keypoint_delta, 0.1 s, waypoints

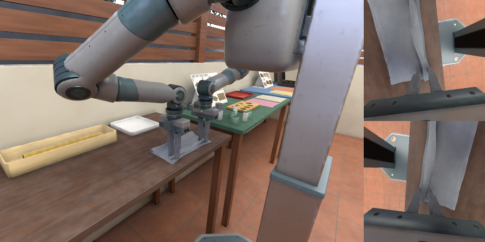R 125 409 900, 2 100 -2, -76 3 65, 22. L -16 409 728, 2 100 -2, 76 -3 -65, 22. Base. Camera 430, 1 33 94, 100 -4 0

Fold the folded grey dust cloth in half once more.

R501500498499501503499500502 L500500500500500500500500500 B500500500
